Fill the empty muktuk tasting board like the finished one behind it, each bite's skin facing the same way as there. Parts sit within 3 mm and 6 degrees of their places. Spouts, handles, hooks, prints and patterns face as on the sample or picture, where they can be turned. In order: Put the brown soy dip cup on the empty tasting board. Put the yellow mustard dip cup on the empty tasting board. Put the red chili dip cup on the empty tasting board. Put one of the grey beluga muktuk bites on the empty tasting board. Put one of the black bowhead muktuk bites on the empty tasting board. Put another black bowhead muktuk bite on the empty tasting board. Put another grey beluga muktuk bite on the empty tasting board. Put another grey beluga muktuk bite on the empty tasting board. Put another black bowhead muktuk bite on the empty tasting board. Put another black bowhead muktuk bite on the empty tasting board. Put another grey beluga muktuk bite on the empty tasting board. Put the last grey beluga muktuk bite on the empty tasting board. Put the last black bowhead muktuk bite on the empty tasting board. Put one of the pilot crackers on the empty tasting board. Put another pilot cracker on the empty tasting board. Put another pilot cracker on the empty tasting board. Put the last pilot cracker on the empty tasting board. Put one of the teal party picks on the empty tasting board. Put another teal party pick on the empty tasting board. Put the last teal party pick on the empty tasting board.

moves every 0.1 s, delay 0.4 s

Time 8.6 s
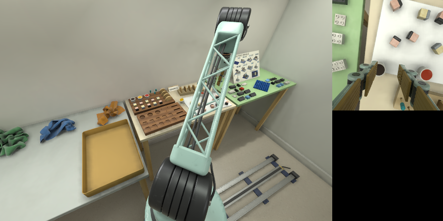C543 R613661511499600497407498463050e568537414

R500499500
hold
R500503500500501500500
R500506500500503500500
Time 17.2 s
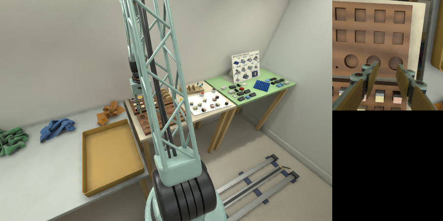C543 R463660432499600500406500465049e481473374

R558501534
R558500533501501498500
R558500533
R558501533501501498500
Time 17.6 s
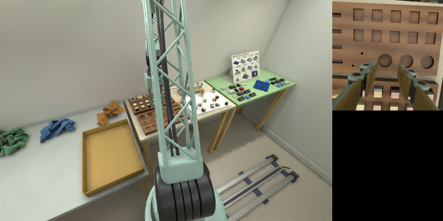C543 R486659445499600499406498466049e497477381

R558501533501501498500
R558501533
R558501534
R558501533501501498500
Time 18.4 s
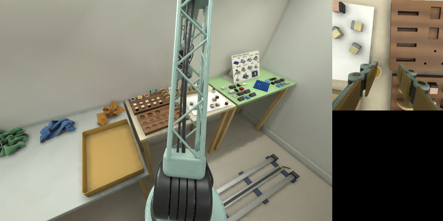C543 R534659471498600499405498468049e525489393

R558501534501501498500
R558501534
R558501534502501498500
R558502534502501498500
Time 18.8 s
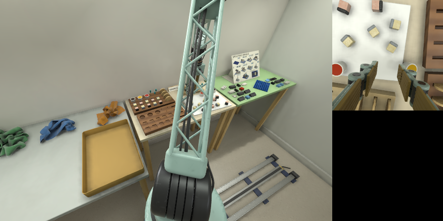C543 R557659484498600499405498469049e538498399

R558501534
R557502534502501498500
R555502532
R549508529502501498500
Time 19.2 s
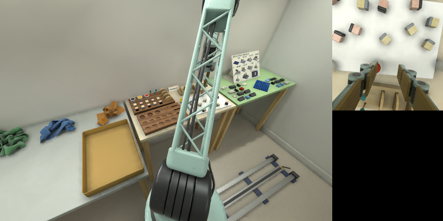C543 R581658497498600499404498470049e552511406

R539514524
R524516516
R512514509
R504508504
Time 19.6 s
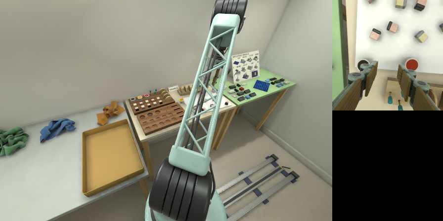C543 R604658510498600499404498471049e564529412

R501504501
hold
hold
hold
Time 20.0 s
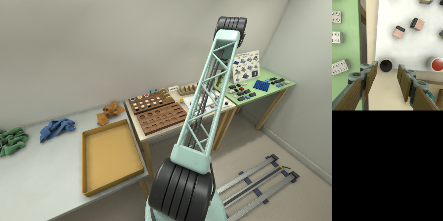C543 R613664515499600499404499472049e568538415

hold
R500504501500501500500
R500508501500502500500
R500514500500502500500
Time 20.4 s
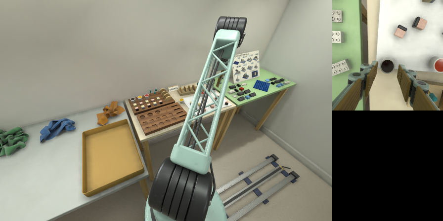C543 R614665515500600500404500472049e568537415

R500516499
R500516499500501500500
R500513500
R500508500
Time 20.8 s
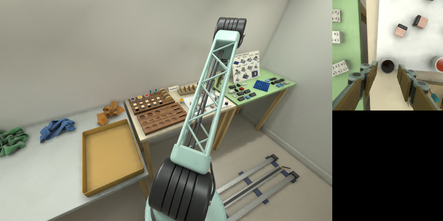C543 R614667515500600500404500473049e568538415

R500505500
R500502500
hold
R500500500500500500487
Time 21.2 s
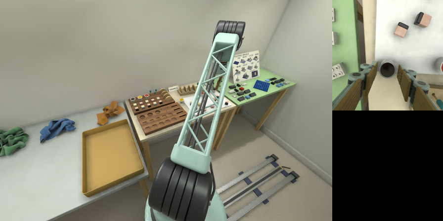C543 R614673515500600500403500475049e569541416

hold
hold
hold
hold
hold
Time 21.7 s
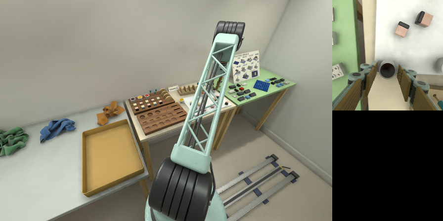C543 R614673515500600500403500475047e569541417

R500498500
R500497500
R500495500
R500495500
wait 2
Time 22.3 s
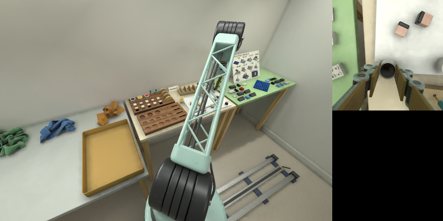C543 R614673515500600500403500475036e569541417

hold
hold
R499496499
R495490497
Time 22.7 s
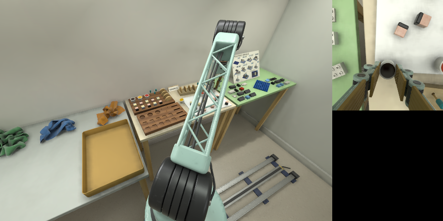C543 R614672515500600500403500475036e569540416

R486477492
R474467486
R460464477500499500500
R449469471
R443482468499499500500
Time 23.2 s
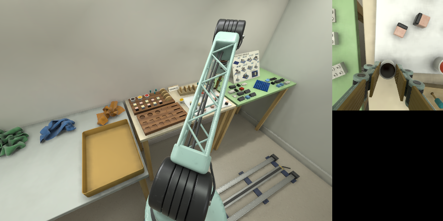C543 R612669514500600500403500475036e567536415

R441492467498499500500
R441500467
R442500466498499501500
R441500466498498501500
